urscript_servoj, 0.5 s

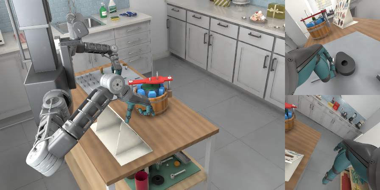R joints 95 96 -59 124 -82 85 -160, 399 -400 345, 0 0 -100, 98 18 0, 72, tips 15 -12 123, 16 105 124, 7 44 75, -10 40 66. L joints 49 90 -70 72 138 -85 -91, 357 583 42, -21 -15 -97, -39 92 -6, 1, tips 17 -34 106, 19 -56 108, 6 -45 64, -10 -43 57. Torso joints 329. Base. Camera 266 -1372 1035, 13 85 -51, 98 -18 -6
servoj([1.6502, 1.6731, -1.0265, 2.1561, -1.4386, 1.4843, -2.7920]) # right
rq_move(65) # right
set_thumb([0.015, -0.012, 0.123]) # right
set_index([0.016, 0.105, 0.124]) # right
set_middle([0.007, 0.044, 0.075]) # right
set_ring([-0.010, 0.040, 0.066]) # right
servoj([0.8593, 1.5746, -1.2147, 1.2496, 2.4088, -1.4841, -1.5885]) # left
rq_move(252) # left
set_thumb([0.017, -0.034, 0.106]) # left
set_index([0.019, -0.056, 0.108]) # left
set_middle([0.006, -0.045, 0.064]) # left
set_ring([-0.010, -0.043, 0.057]) # left
set_torso([0.329])
set_base([0.000, 0.000, 0.0000])

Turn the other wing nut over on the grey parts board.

set_middle([0.007, 0.044, 0.074]) # right
set_ring([-0.010, 0.041, 0.065]) # right
servoj([0.8497, 1.5579, -1.2212, 1.2296, 2.4155, -1.4959, -1.5977]) # left
rq_move(255) # left
set_thumb([0.017, -0.035, 0.105]) # left
set_index([0.020, -0.053, 0.106]) # left
set_middle([0.006, -0.044, 0.067]) # left
set_ring([-0.010, -0.042, 0.060]) # left
